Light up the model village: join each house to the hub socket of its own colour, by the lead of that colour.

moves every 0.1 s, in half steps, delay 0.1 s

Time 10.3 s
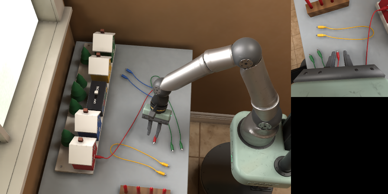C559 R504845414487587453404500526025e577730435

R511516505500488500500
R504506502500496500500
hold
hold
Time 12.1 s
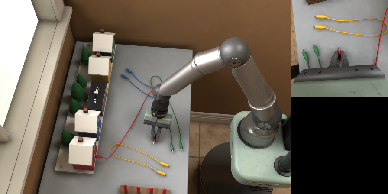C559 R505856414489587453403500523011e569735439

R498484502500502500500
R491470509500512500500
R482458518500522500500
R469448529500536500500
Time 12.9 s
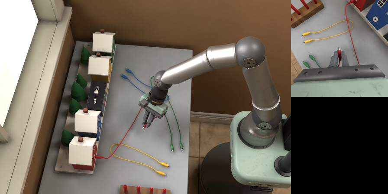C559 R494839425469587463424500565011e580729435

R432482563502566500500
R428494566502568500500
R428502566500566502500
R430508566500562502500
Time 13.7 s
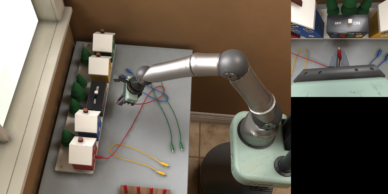C559 R465839452451587502506500600011e564737426

R485532508500508500500
R492526503
R496516500
hold
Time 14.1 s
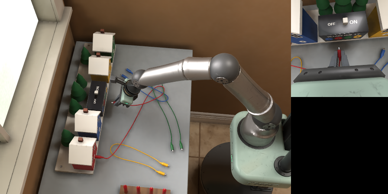C559 R463845454452587504509500600011e560740426

R500502500
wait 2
R492504501500500502500
R484506502500500504500e488508497
R474504503500500504500
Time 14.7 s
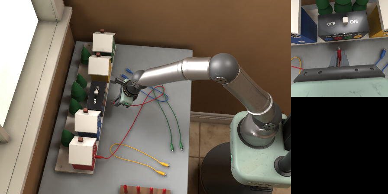C559 R462845454451587504509500600011e559740427

R468500501
R472500503
R480500502
R486500501
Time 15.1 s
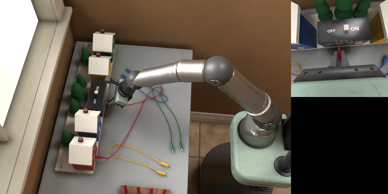C559 R456846454450586504509500600011e555743426

R486500501
R486500501
R484500502
R482500502
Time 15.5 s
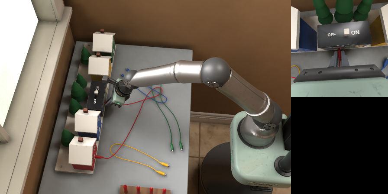C559 R453846454450587504509500600011e553745426

R480500502
hold
hold
R496500500
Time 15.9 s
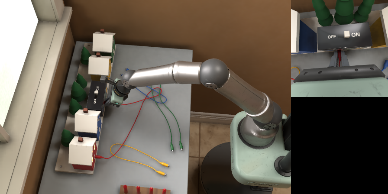C559 R452846455451587504509501600011e552746426

R502500500
R504500500
hold
hold
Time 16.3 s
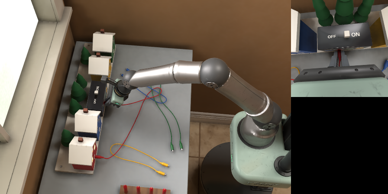C559 R452846454449586504509500600011e553745426

R504498500500500500514
hold
hold
hold
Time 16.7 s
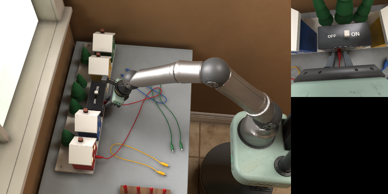C559 R453846454449586505509500600025e553745426

R502498500
R506492499
R511482505500502500500
R516472514500506500500
R519466532500510498500
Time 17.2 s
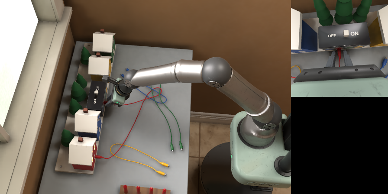C559 R454844455449586505510500600025e555744426

R523464550500516498500
R523472570500522500500
R525484586500526500500
R526496594500528498500
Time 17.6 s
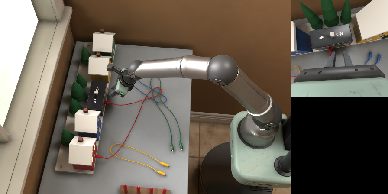C559 R460836468451586512524500597025e559741427

R526504592500528498500
R523518588500528498500
R522532578500528500500
R518540560500524500500
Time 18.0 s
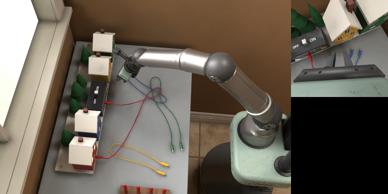C559 R465839488456587522545500589025e555744430

R513544545500520500500
R507540529502514500500
R506530517502510500500
R505516510500506500500
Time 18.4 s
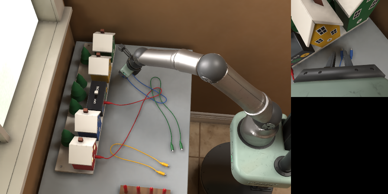C559 R468848497459587528556500583025e550748432

R500506504
hold
hold
hold
R502508500500502498500e493508491
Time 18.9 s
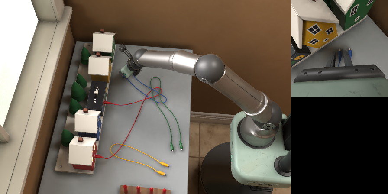C559 R468849498460587529558500582025e550748432

R502516498500504498500e489512489
R500526496500506500500e487514493
R502528500500506500500e486514497
R502524500
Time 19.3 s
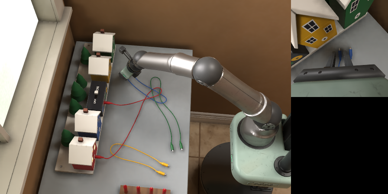C559 R469852497461587530560500580025e548751431

R502516500
hold
hold
R498500498500500500475
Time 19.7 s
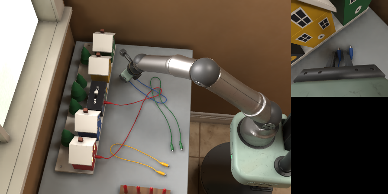C559 R469856498462587530561500579025e547752431

R498500500
hold
hold
R500498500
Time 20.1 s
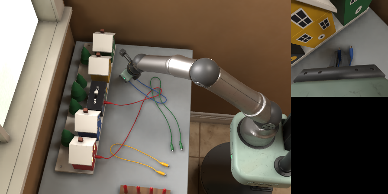C559 R469856498462587530561500579011e546752431

R500492498
R499484494500498500500
R498470484500496500500
R497454472498492500500
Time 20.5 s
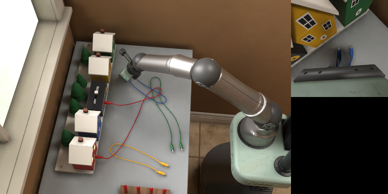C559 R469853496461587530560500580011e547751430

R493440452500488500500
R489436435500484498500
R487446417500480498500
R487458409500478500500
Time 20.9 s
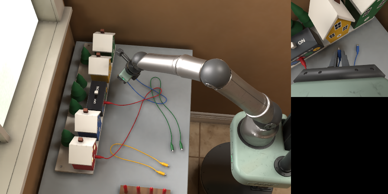C559 R466839482458588524550500587011e555743423

R483474399500478500500
R483490393500478500500
R483498391500478500500e512494463
R483500391500478500500
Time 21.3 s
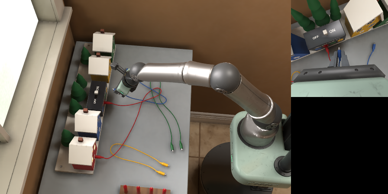C559 R463836462455587518536500593011e560740417

R482504389500478500500
R483504391498478500500
R483506393498480500500
R484508403500482500500
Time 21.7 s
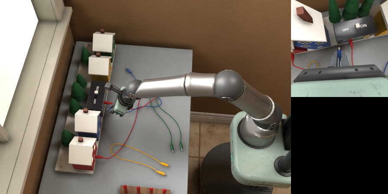C559 R458837434452588509518500598011e562740408

R484518421500484500500
R484526445500488500500
R485532469
R489530487498498500500
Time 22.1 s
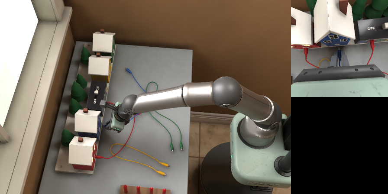C559 R454842421452588505510500600011e559743404

R494524499
R496514502
R498508498
hold
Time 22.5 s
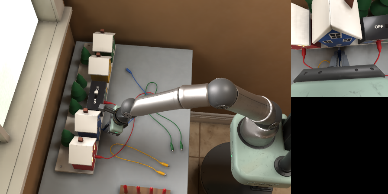C559 R453846421452588504509501600011e556745405

hold
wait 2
R494500501500500504500
R488500501501500506500
R486500501
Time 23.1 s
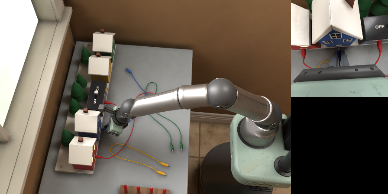C559 R453846421451587504509501600011e556745405

R486500501
R486500501
R482500502
R480500502
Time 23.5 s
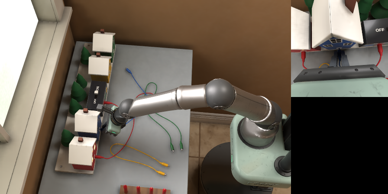C559 R450846421450587504509501600011e555746405

R480500502500500504500
hold
hold
R496500500
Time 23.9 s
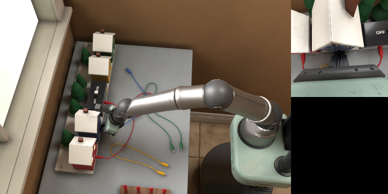C559 R449846421451587504509501600011e553747406

R502500500
R504498500
hold
R504498500
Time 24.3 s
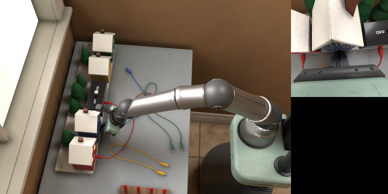C559 R449846421449586504509501600011e554747406

hold
R504498500502500500514
hold
hold
hold
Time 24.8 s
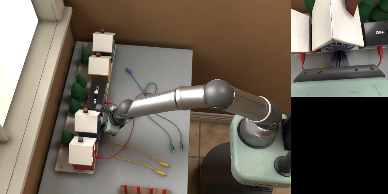C559 R449846421449586505509500600011e554747405

hold
hold
hold
hold
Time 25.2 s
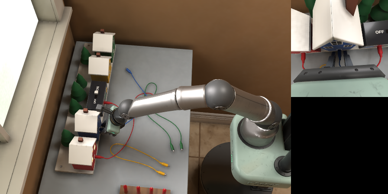C559 R449846421449586505509500600025e554747405

hold
R504494500
R508486501
R513474513498502500500
R517468526500506498500e522482502
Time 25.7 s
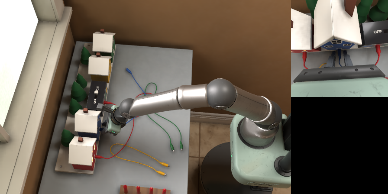C559 R451842422449586505510500600025e557744406

R521466550500510498500e523482504
R523468568500512500500
R525478590500514500500
R526490598500516498500
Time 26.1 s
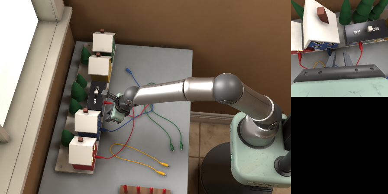C559 R457836437450586509519500598025e561740409

R523496606500518500500
R525500608500518500500
R525504608500518498500
R525502606500518498500
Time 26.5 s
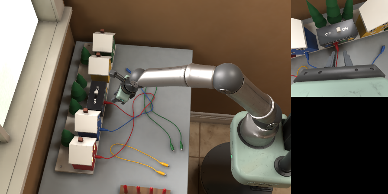C559 R463836461453587516532500595025e561739418

R525502606500516500500
R525502606500516500500
R525504606500518500500e485510532
R525510602500518500500
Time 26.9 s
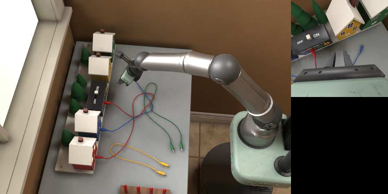C559 R469836485455587522545501590025e559740427

R521522590502516498500
R518532579502516498500
R514542559500514500500
R511544543500510500500
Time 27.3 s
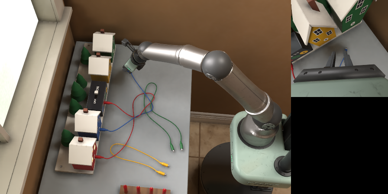C559 R473842501459587527554500584025e555744432

R507536525500508500500
R503524514
R503512508
R500504502
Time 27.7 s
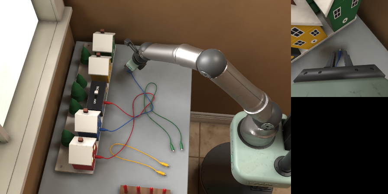C559 R474849506460587528558500581025e552747437

hold
hold
R500506498500512500500
R498514498500522500500
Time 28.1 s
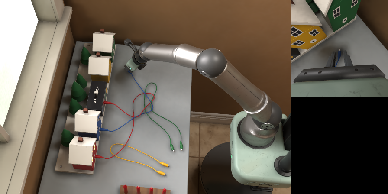C559 R474849506460587529559500581025e552747437

R498524496500524500500
R500528500500526500500
R500524500500518500500
R500518500
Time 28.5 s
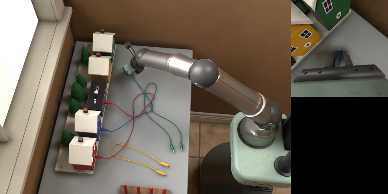C559 R474854506466587535573500568025e546753430

hold
hold
hold
R500500500500500500475
hold
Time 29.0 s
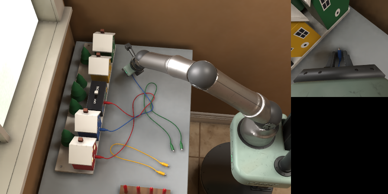C559 R474856506467587536574500568025e544754430

hold
hold
R500496498
R500490498
